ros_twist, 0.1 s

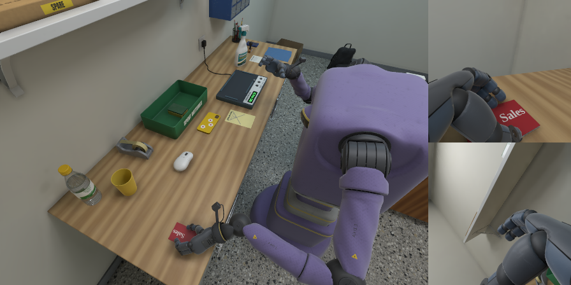R 417 -65 1182, -5 98 17, 94 -1 35, 83, tips 17 -11 104, 26 92 107, 7 92 107. L 486 578 866, 77 -4 -64, -16 -98 -13, 43, tips 21 -10 106, 26 -68 106, 7 -68 106. Camera 326 720 1592, 26 -60 -76, -91 -42 2

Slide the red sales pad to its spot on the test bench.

right_twist: {linear: {x: 0.000, y: 0.000, z: 0.000}, angular: {x: 0.00, y: 0.00, z: 0.00}}
right_gripper: {position: 0.083}
right_thumb: {thumb_x: 0.000, thumb_y: 0.000, thumb_z: 0.000}
right_index: {index_x: 0.000, index_y: 0.000, index_z: 0.000}
right_middle: {middle_x: 0.000, middle_y: 0.000, middle_z: 0.000}
left_twist: {linear: {x: 0.000, y: 0.000, z: 0.000}, angular: {x: 0.00, y: 0.00, z: 0.00}}
left_gripper: {position: 0.027}
left_thumb: {thumb_x: -0.003, thumb_y: 0.022, thumb_z: -0.001}
left_index: {index_x: 0.000, index_y: -0.011, index_z: -0.004}
left_middle: {middle_x: 0.000, middle_y: 0.000, middle_z: 0.000}
